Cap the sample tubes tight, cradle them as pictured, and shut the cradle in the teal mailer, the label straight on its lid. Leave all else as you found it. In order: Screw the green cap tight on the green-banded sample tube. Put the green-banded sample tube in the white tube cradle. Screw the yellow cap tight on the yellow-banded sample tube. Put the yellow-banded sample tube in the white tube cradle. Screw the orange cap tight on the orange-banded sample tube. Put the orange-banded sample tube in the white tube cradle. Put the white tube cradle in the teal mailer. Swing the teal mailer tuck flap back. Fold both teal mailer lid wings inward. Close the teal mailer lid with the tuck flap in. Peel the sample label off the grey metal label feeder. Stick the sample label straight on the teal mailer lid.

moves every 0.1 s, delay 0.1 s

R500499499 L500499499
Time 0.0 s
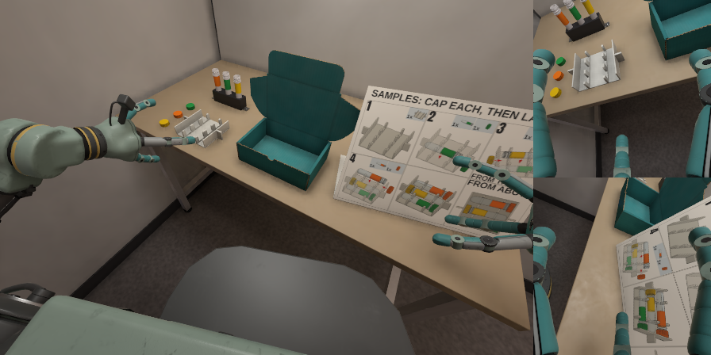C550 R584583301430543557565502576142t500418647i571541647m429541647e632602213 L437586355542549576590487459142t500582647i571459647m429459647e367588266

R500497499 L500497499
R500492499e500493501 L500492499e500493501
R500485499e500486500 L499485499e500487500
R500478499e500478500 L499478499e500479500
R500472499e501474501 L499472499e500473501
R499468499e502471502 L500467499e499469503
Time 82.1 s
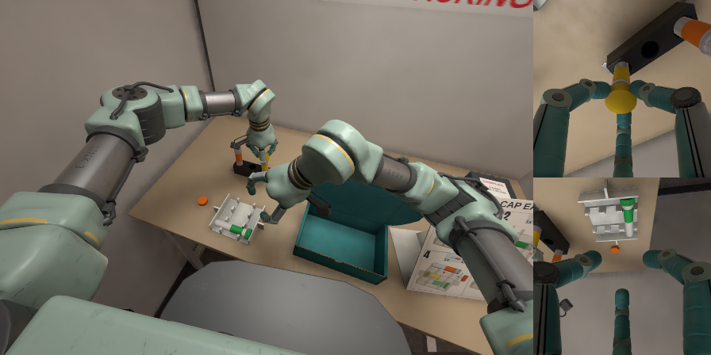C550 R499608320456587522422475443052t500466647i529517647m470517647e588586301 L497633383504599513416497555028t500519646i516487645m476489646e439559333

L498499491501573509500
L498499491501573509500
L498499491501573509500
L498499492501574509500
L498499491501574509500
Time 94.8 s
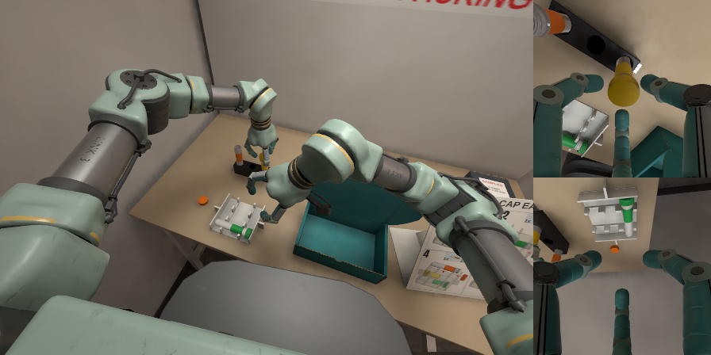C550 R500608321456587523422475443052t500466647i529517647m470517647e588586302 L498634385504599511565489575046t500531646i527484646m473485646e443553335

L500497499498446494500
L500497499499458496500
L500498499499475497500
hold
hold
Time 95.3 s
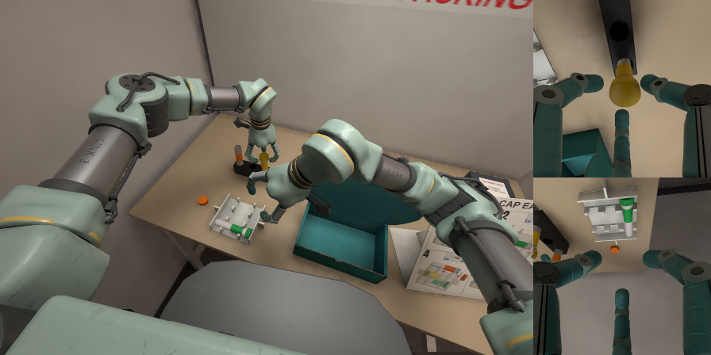C550 R500608321456587523422475443052t500466647i529517647m470517647e588586302 L498633385504599511494489599046t500531646i527484646m473485646e443555335

hold
hold
Lt500492500i494504500m506504500
Lt500497499i497502499m504502499
Lt500487495i484510493m517510493
Lt500478490i472516484m528516484
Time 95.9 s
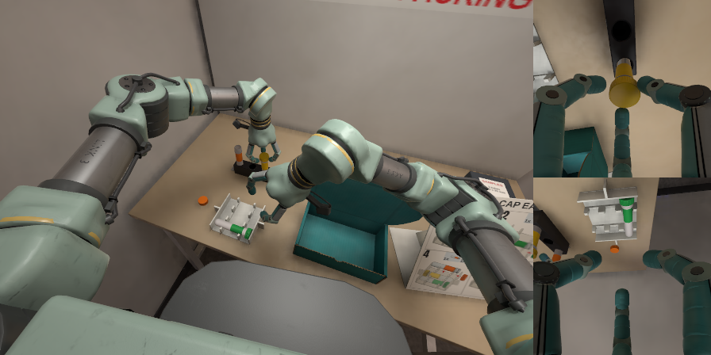C550 R500608321456587523422475443052t500466647i529517647m470517647e588586302 L498633385504599510493490599038t500527646i523486646m477487646e443555335

Lt500471485i467519477m533519476
Li471517479m531519477
L500495498t500477488i478514486m525517483
L500490497t500480491i483512490m520515487
L499486495503500499500
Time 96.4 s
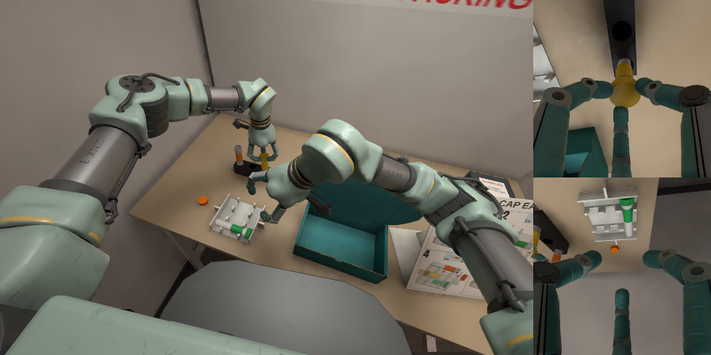C550 R500608321456587523422475443052t500466647i529517647m470517647e588586302 L498633385504599510493490599027t500525645i516490643m482488644e443555335

L497484491507500498500
L495489486512500496500
L493497482515500495500
L494502482514500494500m519516488
L496503487e483502497
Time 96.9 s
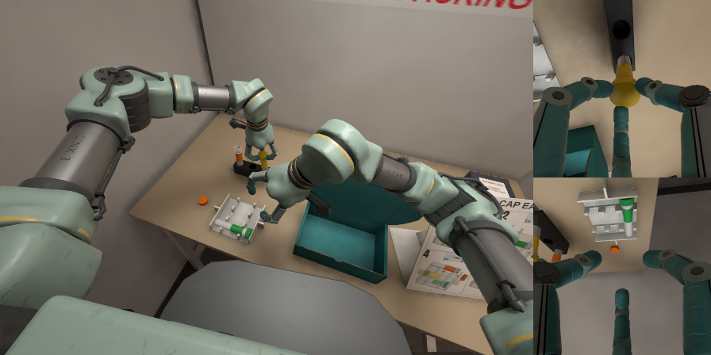C550 R500608321456587523422475443052t500466647i529517647m470517647e588586302 L496629381507597521493479598028t500525645i517490643m482488644e434551334

L499502493504502498500
L500502495501504501500t500477489i482512489m522516486
L500503495501511504500t500474486i479514486m525517483
L499504494502520507500t500471484i476516483m528518480
L499504493502528509500t500469483i475516482m530519478
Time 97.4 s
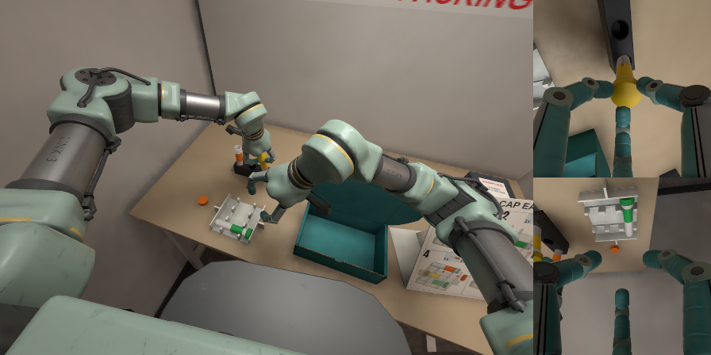C550 R500608321456587523422475443052t500466647i529517647m470517647e588586302 L496630379511595530497471596028t500526646i516491643m481491644e428551333

L499505493503533510500i477516483
L499506493502532510500t500470483i480516484m533516477
L499506493502528509500t500469483i482517486m535513477
L499506493501521507500i485518487m537510477
Li487519488m538509477
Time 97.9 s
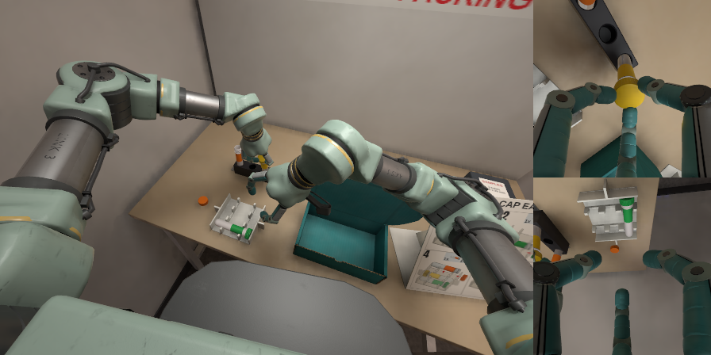C550 R500608321456587523422475443052t500466647i529517647m470517647e588586302 L496630379512595530541468585028t500528646i509490641m476497644e429548333

L499506493
L499506493498503502500t499468483i489521489m539507477
Lt499468483i490522489m539506477
hold
Lt499468482i490523488m540505476
L498506493499505503500
L498506493499511505500t499468482i491525488
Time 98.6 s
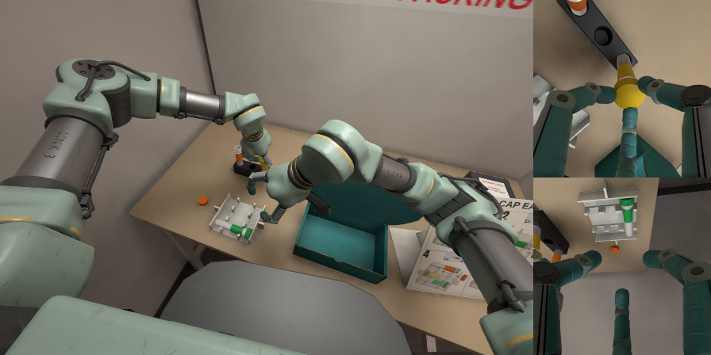C550 R500608321456587523422475443052t500466647i529517647m470517647e588586302 L496630379512595531547468582028t500528646i510490641m476497644e429548333

L498506493500517506500t499468482m541504476
L498506493500520507500t499468482i492525488
L498506493500517506500t499468483i489525487m539506477
L497506494499512505500t499467482i487524486m537506478
L497505495499506503500t499467482i480522483m530510480
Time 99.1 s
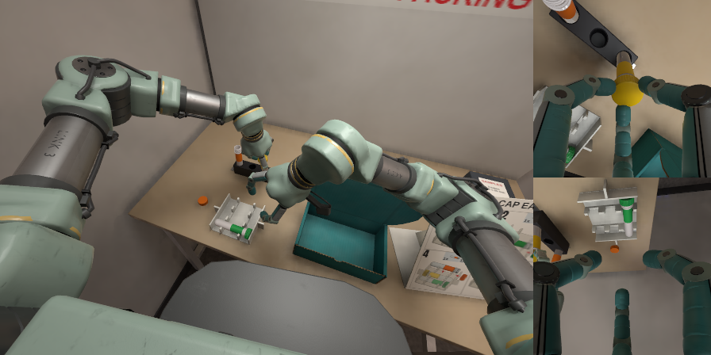C550 R500608321456587523422475443052t500466647i529517647m470517647e588586302 L496630378512595530564470570028t500528646i517494643m483492644e429547333

Lt499467482
R500499499 L498505495t499467482i483520485m521517484
Lt499466482i487519488m504517495
Lt500472485i473503483m501508499
L497506488498504503500t500476488i476495489m501503500
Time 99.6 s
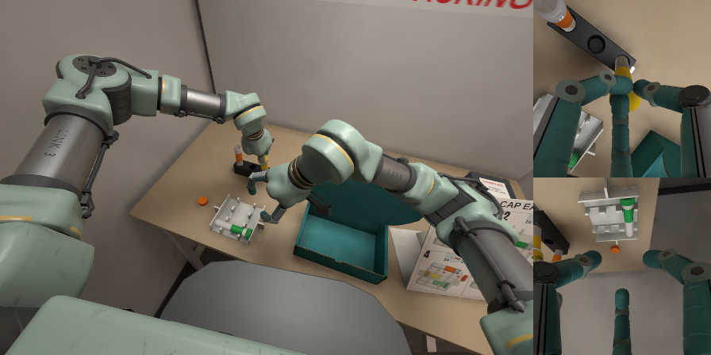C550 R500608321456587522422475443052t500466647i529517647m470517647e588586301 L496630379512594531566469568012t500521643i511513635m505502631e430547332

L495506488499509504500t500475488i480493494m506504497
L494506487499515506500t500479491i485491498m502502501
L495507487499518507500
L495508487499515507500t500474485i479494490m508505493
Lt500472483i477495488m509506491
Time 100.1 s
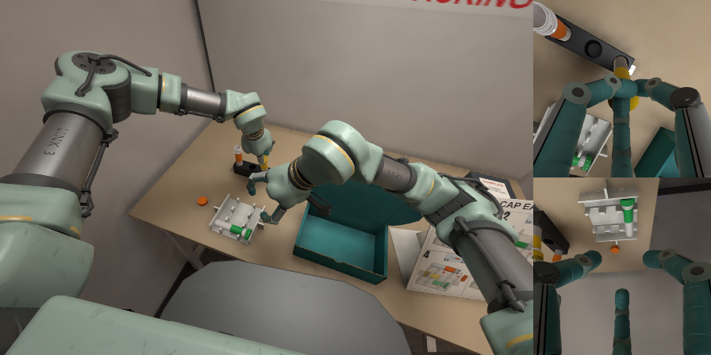C550 R500608320456587523422475443052t500466647i529517647m470517647e588586301 L496630379512594531578471556011t500520646i509513636m504501634e430545332

L495508487497504503500
L495508486497502502500
Lt500475485i480494491m506505494
Lt500480489i486491496m500502499
Lt500486493i492487501m494498504
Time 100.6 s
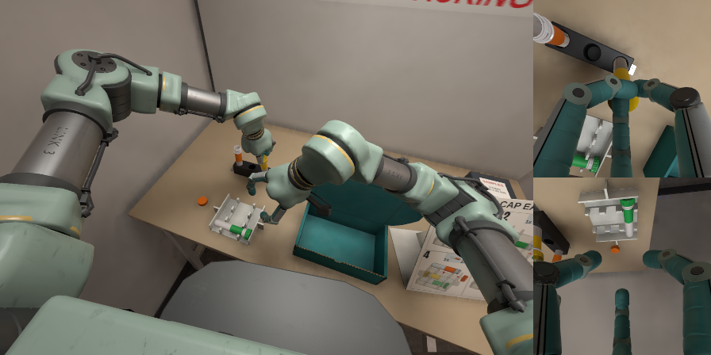C550 R500608320456587522422475443052t500466647i529517647m470517647e588586301 L496630379512594532581472551010t500519646i508513636m505501634e430545332

L495507487t500491496i497490502m492497505
L495506488t500498497i506485506m482491509
L496503491t500512500i519477510m470484511
L497500494t500538502i493485505m495498506
L497498499t500524503i474495492m513508495
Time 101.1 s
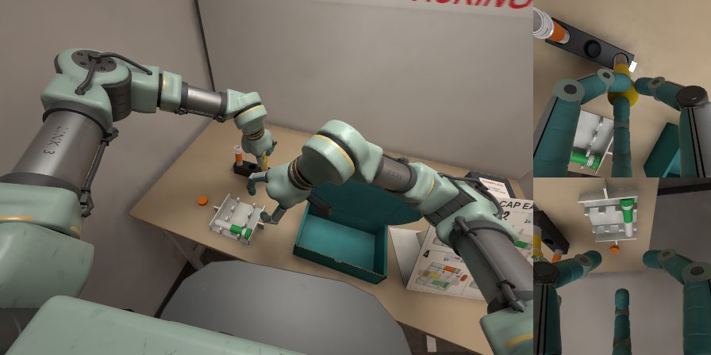C550 R500608321456587523422475443052t500466647i529517647m470517647e588586302 L496629379511595530582474551022t500528646i520505641m493496639e430545333

L500498504t500507500i466506483m522513488
L502499504t500489497i482502488m511506491
Lt500503499i523482507m475482508
Lt500494499i527478507m471480508
Lm471481508
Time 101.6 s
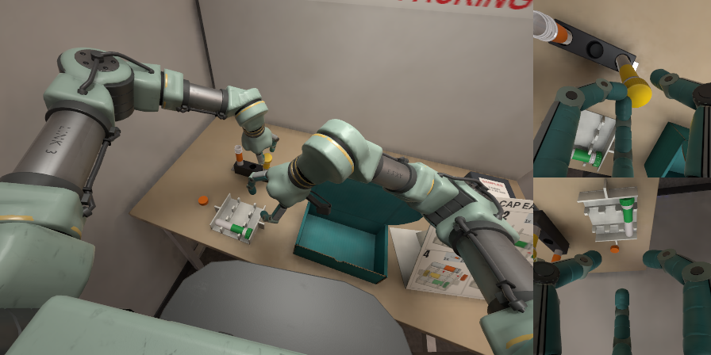C550 R500608321456587522422475443052t500466647i529517647m470517647e588586302 L496628380511595529582475552029t500545647i514497643m492496640e432544333

Li511489502m473484506
hold
Lm497498500
Lm503502500
hold
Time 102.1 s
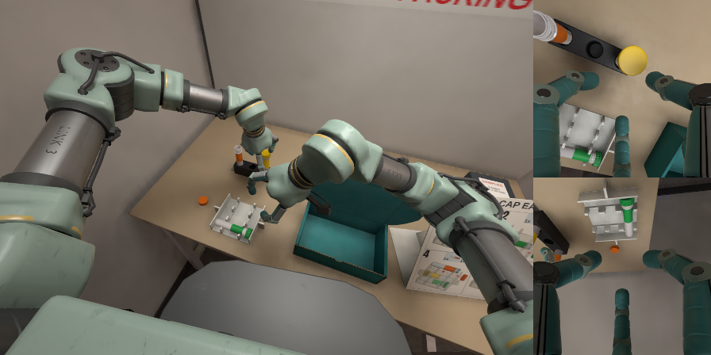C550 R500608321456587523422475443052t500466647i529517647m470517647e589586302 L496629380511595529582475552060t500537647i531482647m464479647e432544333

Lm503502500
hold
hold
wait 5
L500495498
L500492497
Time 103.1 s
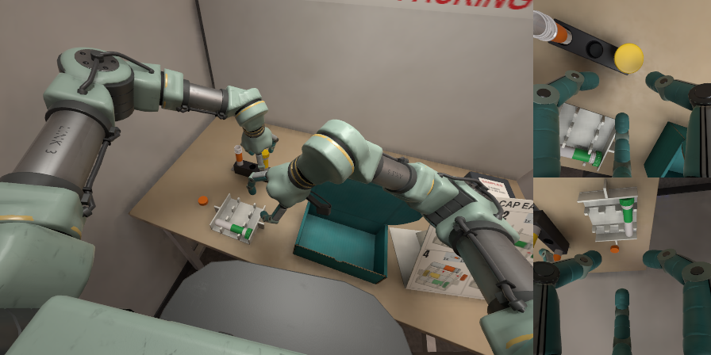C550 R500608321456587523422475443052t500466647i529517647m470517647e589586302 L496629380511595529582475552058t500537647i531482647m468481647e432544333

L499486496499500500500
L499484496498500500500
L499486501495500501500
L501492507491500502500
L503499515486501504500
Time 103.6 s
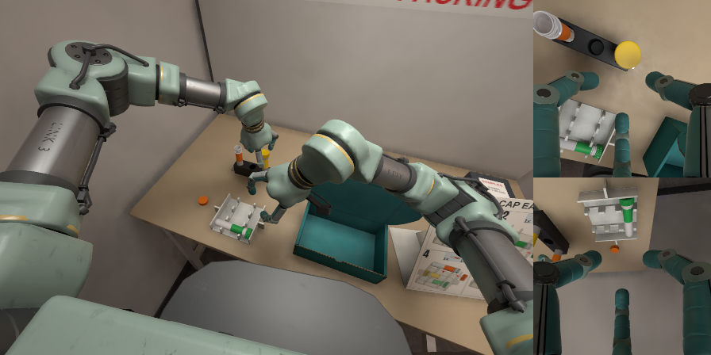C550 R500608321456587523422475443052t500466647i529517647m470517647e589586302 L496624380511596527582476552058t500537647i531482647m468481647e431542333

L505504520483501504500
L505507522482501504500
L505508520483501503500
L504508516486501503500
L503510512489501502500
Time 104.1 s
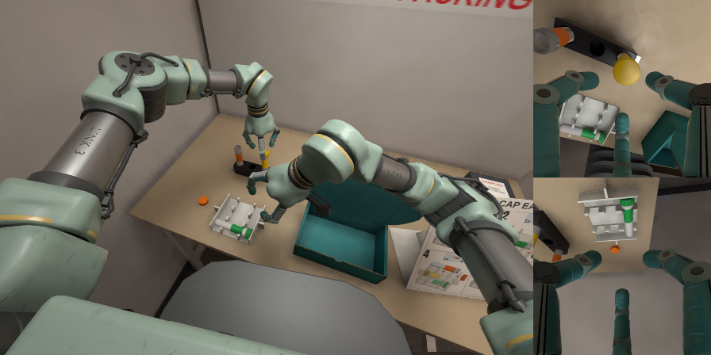C550 R500608321456587523422475443052t500466647i529517647m470517647e588586302 L497626387505600503583494555058t500537647i531482647m468481647e447547335

L502513506493501501500
L502515501
L500513498
L499510497
hold
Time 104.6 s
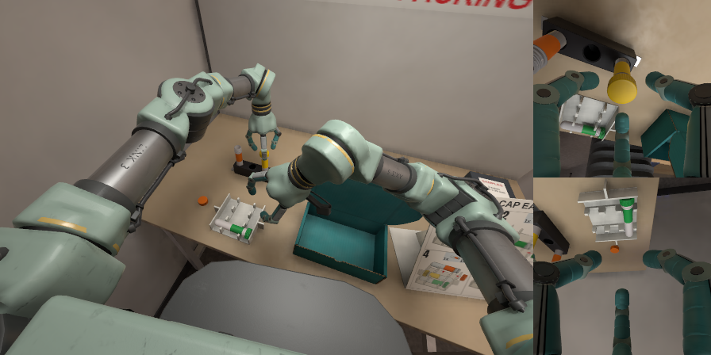C550 R500608321456587523422475443052t500466647i529517647m470517647e588586302 L498632391504600492584501554058t500537647i531482647m468481647e462557334

hold
L500499497
hold
hold
hold
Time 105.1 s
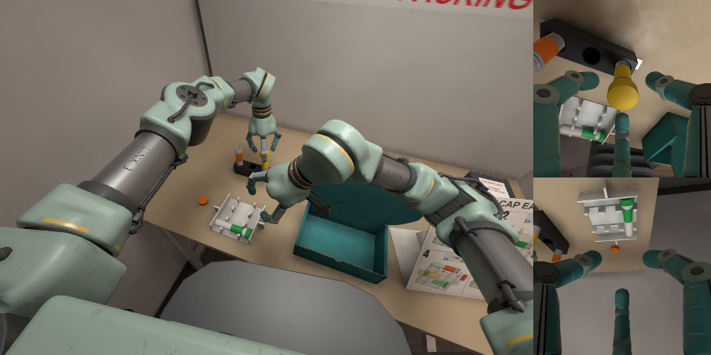C550 R500608321456587523422475443052t500466647i529517647m470517647e588586302 L498634391504600493584501554058t500537647i531482647m468481647e463559334

hold
L498498496
L498498494
hold
L498498495
hold
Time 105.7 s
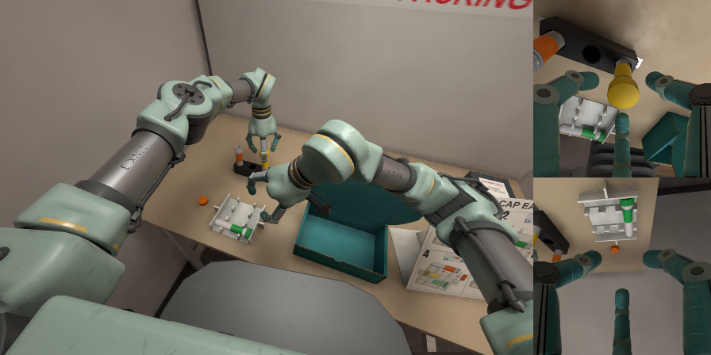C550 R500608321456587523422475443052t500466647i529517647m470517647e588586302 L498634390504600493584501554058t500537647i531482647m468481647e462558334

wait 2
Lt500498500i498501500m503502500
Lt500495500i496503500m505503500
Lt500495500i496503500m505503500
Lt500495500i496503500m505503500
Lt500495500i495502500m505503500
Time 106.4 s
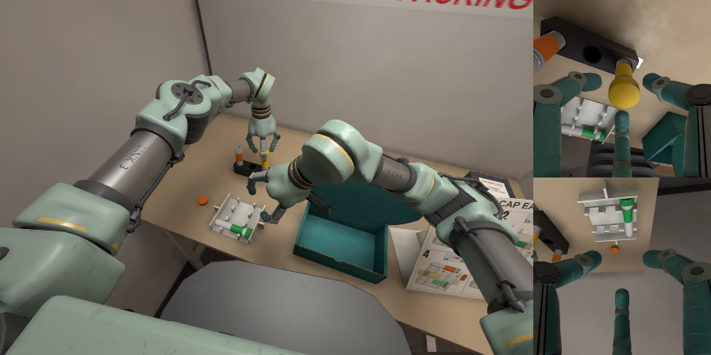C550 R500608321456587523422475443052t500466647i529517647m470517647e588586302 L498634390504600493584501554048t500532647i528484647m472484647e461558334

Lt500495500i495502500m505503500
Lt500495500i495502500m505503500
Lt500495500i496503500m505503500
Lt500495500i496503500m505503500
Lt500495500i496503500m505503500
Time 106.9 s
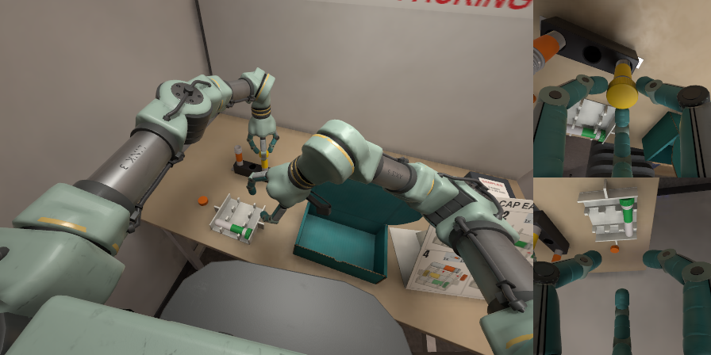C550 R500608321456587523422475443052t500466647i529517647m470517647e588586302 L498634390504600493584501554034t500525647i522487647m479488647e461558334

Lt500496498i494503497m506504497
Lt500491496i487507494m513508493
Lt500485493i481511489m520511488
Lt500485493
Lm518510490
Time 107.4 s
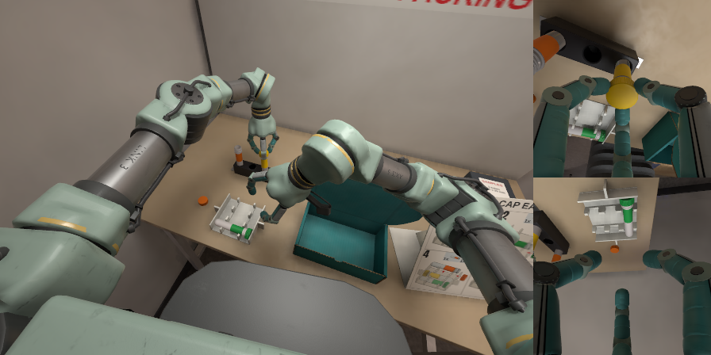C550 R500608321456587523422475443052t500466647i529517647m470517647e588586302 L498634390504600493584501554028t500523646i520489646m482490646e461558334

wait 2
L500492494
L501485491500499501500
L501474488502495502500
L501466485503489502500
L499459481503481501500
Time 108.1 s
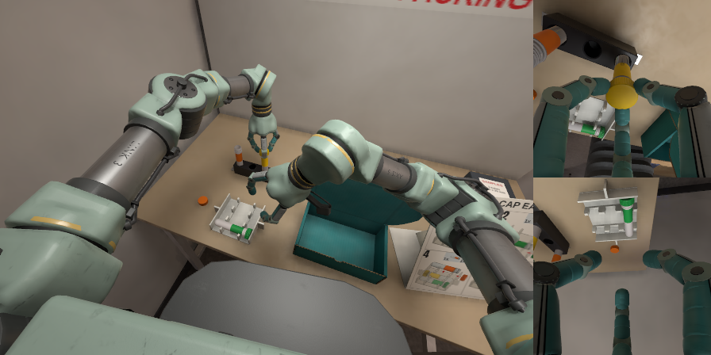C550 R500608321456587523422475443052t500466647i529517647m470517647e588586302 L498630388503600493583501556028t500523646i520489646m481490646e458554334

L496457476502475499500
L492462468496472494500
L487469464491471487500
L481480465483472479500
L476489469477473473500e432520490
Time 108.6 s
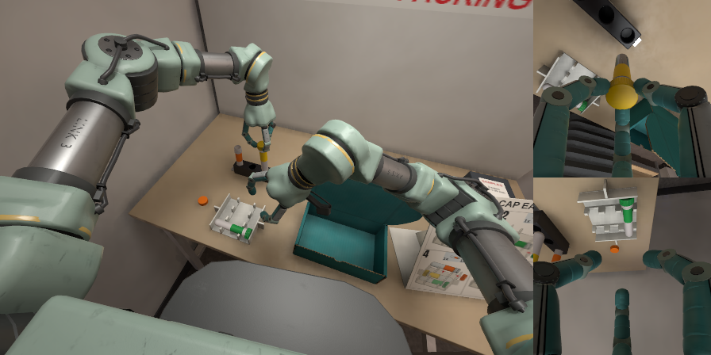C550 R500608321456587523422475443052t500466647i529517647m470517647e588586302 L497614379510599495560498580028t500523646i520488646m481490646e441540334

L470495471471473468500
L468497471466473466500
R500498502501498500500 L468498472463475467500
R501498505502497500500 L471498473463478470500
R502497512503493499500 L477498479469484477500
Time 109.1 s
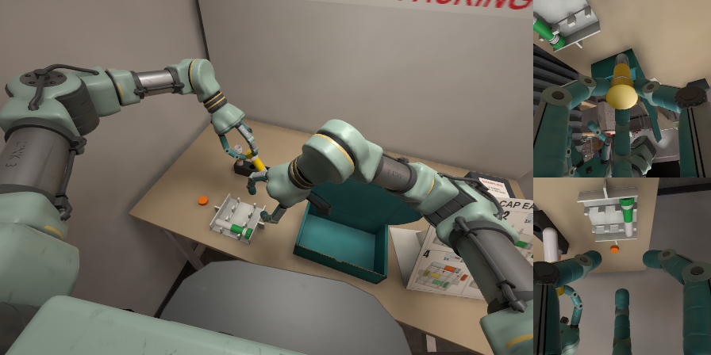C550 R500608321456587522422475442052t500466647i529517647m470517647e589586302 L487611365557577470526517595028t500523646i520488646m481490646e411552327

R503497519505491498500 L485497485478490484500
R504495525506488497500 L493497491488495491500i483512491m519509490
R504495529507487496500
R504495530508486496500
R502495530508485496500
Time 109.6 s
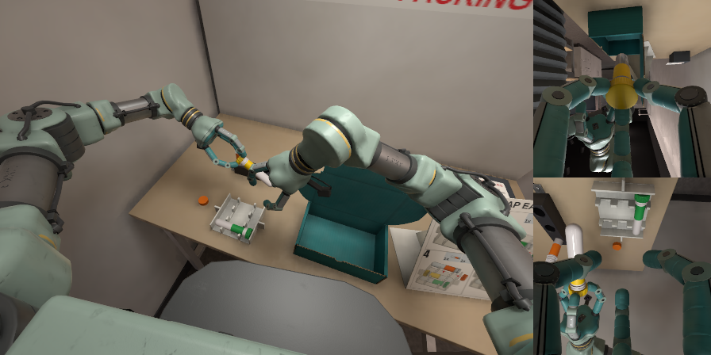C550 R501607331456587522432483429052t500466647i529517647m470517647e590582303 L481610359577550461519541589028t500523646i520489646m482489646e402563322

R502495530508485497500
R502495530507486497500
R503495529507487497500
R503495526507488497500
R503496520506490497500
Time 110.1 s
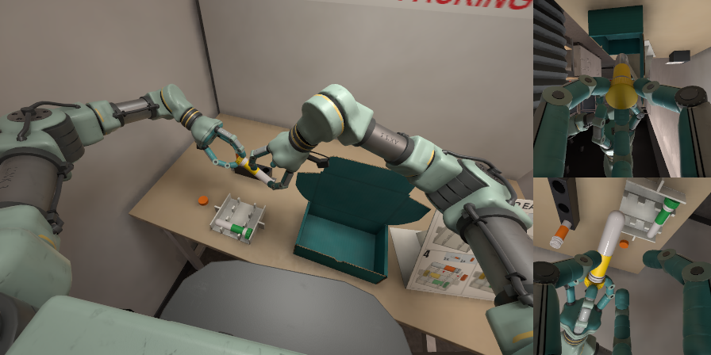C550 R501606344455587522446493416052t500466647i529517647m470517647e589577305 L481610359577550461519541589028t500523646i520489646m482489646e402563322

R502497513504493498500
Li482511491m517511491
R501498501501499500500
hold
hold
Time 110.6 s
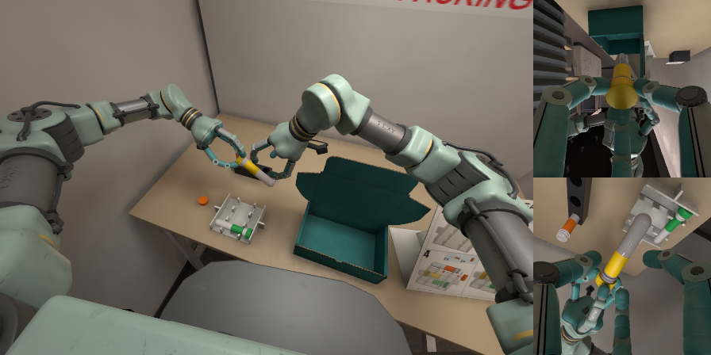C550 R502605350456587522455499411052t500466647i529517647m470517647e588575306 L481610359577550461519541589028t500523646i520489646m482490646e402563322

hold
L501499499
L503499500
hold
hold
hold
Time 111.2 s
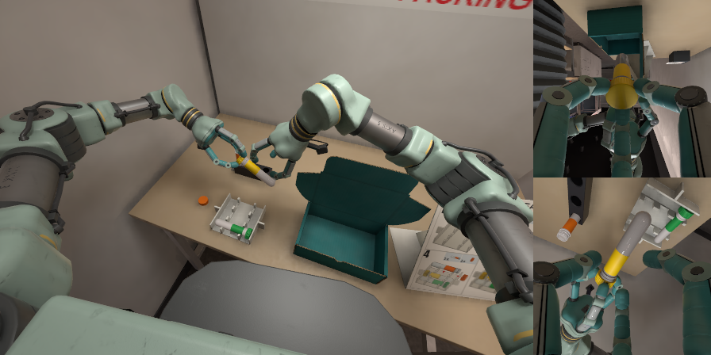C550 R502605350456587522455500411052t500466647i529517647m470517647e588575306 L481610360577550461519541589028t500523646i520489646m482490646e402563322

R496505498t500502500i498499500m502499500
R492511498t500504499i495497499m505497499
R487518499t500501500i499499500m501499500
R485521500
R486522502i501501500m499501500
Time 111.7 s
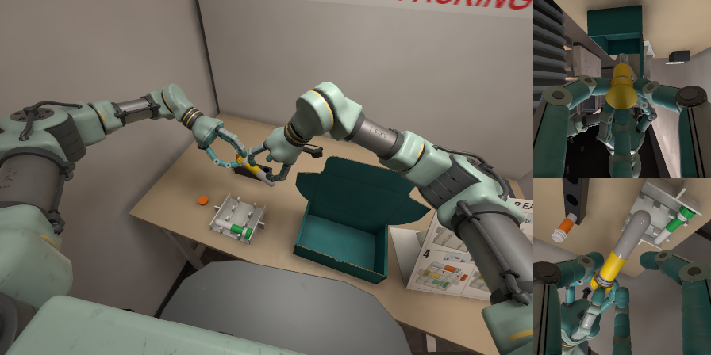C550 R499609350456587522455500411046t500469647i527515647m473516647e586577306 L481610360577550461519541589028t500523646i520489646m482490646e402563322

R488521503
R492517502
R495511502
R498505500
hold
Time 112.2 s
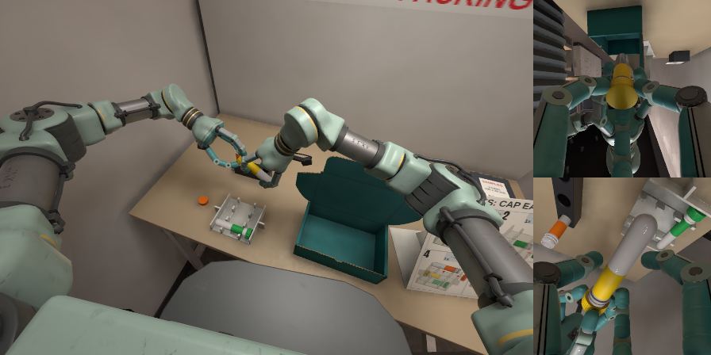C550 R494617351456587522455500411048t500468647i527516647m472516646e581582306 L481610360577550461519541589028t500523646i520489646m482490646e403563322

hold
hold
Rt500505500i496498500m503498500
Rt500511500i490494500m510494500
Rt500504499i496497499m504497499
Rt500503500i498499500m502499500 Li482511490m518509491
